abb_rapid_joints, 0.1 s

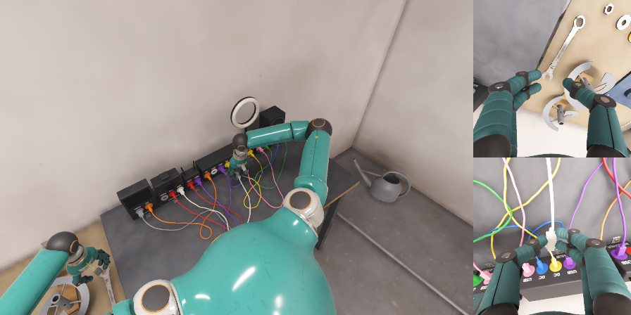R joints 99 82 -81 117 89 -72 -22, 475 -256 90, 14 3 -99, 16 99 5, 11, tips 0 -15 144, 12 13 146, -12 12 146. L joints 102 113 -84 129 96 -76 -25, 374 398 143, 11 5 -99, -43 90 0, 33, tips 0 26 145, 12 -25 146, -12 -25 146. Torso joints 429. Base. Camera -178 130 994, 60 -35 -72, -56 -83 -6
T_ROB_R: MoveAbsJ [99.2,81.5,-81.3,117.0,88.5,-72.1,-21.7], vmax, fine, tool0;
T_ROB_R: g_MoveTo 10.7;
T_ROB_R: Set_thumb [0.0,-15.4,144.5];
T_ROB_R: Set_index [11.5,13.0,146.3];
T_ROB_R: Set_middle [-11.5,11.8,146.5];
T_ROB_L: MoveAbsJ [102.2,112.8,-83.8,129.3,96.1,-75.7,-25.2], vmax, fine, tool0;
T_ROB_L: g_MoveTo 33.1;
T_ROB_L: Set_thumb [0.0,25.5,144.9];
T_ROB_L: Set_index [11.5,-24.5,146.5];
T_ROB_L: Set_middle [-11.5,-24.8,146.3];
Set_torso [428.5];
Set_base [0.0,0.0,0.0];

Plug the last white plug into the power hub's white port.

T_ROB_R: MoveAbsJ [100.4,72.9,-82.0,110.4,88.9,-71.5,-29.6], vmax, fine, tool0;
T_ROB_R: g_MoveTo 0.0;
T_ROB_R: Set_thumb [0.0,6.8,133.5];
T_ROB_R: Set_index [11.5,-4.3,139.2];
T_ROB_R: Set_middle [-11.5,-5.5,138.3];
T_ROB_L: MoveAbsJ [102.0,112.6,-84.0,129.2,96.0,-75.5,-25.1], vmax, fine, tool0;
T_ROB_L: g_MoveTo 32.8;
T_ROB_L: Set_thumb [0.0,24.9,144.9];
T_ROB_L: Set_index [11.5,-24.4,146.4];
T_ROB_L: Set_middle [-11.5,-24.3,146.2];
Set_torso [429.7];
Set_base [0.0,-0.2,0.0];
